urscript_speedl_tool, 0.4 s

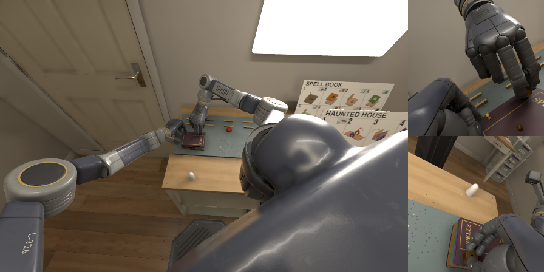R -13 550 469, 0 100 0, -42 0 -91, 7, tips 14 39 122, 25 59 125, 5 63 125, -10 41 60, -21 41 55. L -103 573 484, 36 87 33, -23 43 -87, 0, tips 21 -44 80, 17 -49 125, 6 -44 75, -10 -40 66, -22 -39 60. Base. Head -41 52. Camera 627, 0 79 62, 100 0 0

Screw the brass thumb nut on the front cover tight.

speedl(in_tool([-0.001, -0.001, 0.000, 0.00, 0.00, 0.00]), a=5) # right
rq_move(237) # right
set_thumb([0.000, -0.016, 0.004]) # right
set_index([0.000, 0.005, 0.002]) # right
set_middle([0.000, 0.004, 0.003]) # right
set_ring([-0.002, 0.002, -0.002]) # right
set_little([-0.001, 0.000, -0.006]) # right
speedl(in_tool([0.000, 0.010, -0.002, 0.00, 0.00, 0.00]), a=5) # left
rq_move(254) # left
set_thumb([0.000, 0.000, 0.000]) # left
set_index([0.000, 0.000, 0.000]) # left
set_middle([0.000, 0.000, 0.000]) # left
set_ring([0.000, 0.000, 0.000]) # left
set_little([0.000, 0.000, 0.000]) # left
set_base([0.000, 0.000, 0.000])
set_head([0.00, 0.00])
